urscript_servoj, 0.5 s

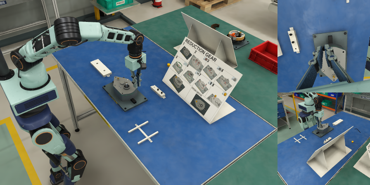R joints 69 52 61 99 -53 60 -89, 483 -242 129, 2 -2 -100, -99 -16 -1, 9. Torso joints 424. Base. Camera -128 -1152 1057, 42 61 -67, 82 -57 -1
servoj([1.2093, 0.9056, 1.0598, 1.7362, -0.9202, 1.0555, -1.5526])
rq_move(239)
set_torso([0.424])
set_base([0.000, 0.000, 0.0000])

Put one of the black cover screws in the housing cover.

servoj([1.3346, 0.8011, 1.0919, 2.0313, -0.9415, 0.9162, -1.4683])
rq_move(254)
set_base([0.000, 0.000, 0.0001])
